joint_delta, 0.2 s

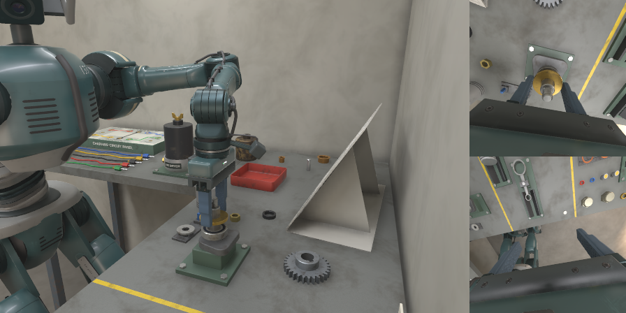R joints 3 122 20 109 -52 98 -153, 331 -368 348, 0 0 -100, 0 -100 0, 110. L joints 97 17 -101 92 97 -81 74, 450 20 111, 0 0 -100, 0 -100 0, 56. Torso joints 355. Base. Camera 709 -505 406, -36 89 -29, 93 38 -1

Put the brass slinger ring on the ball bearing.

R501499500500500500500500 L490495477498492527501490 B500500500
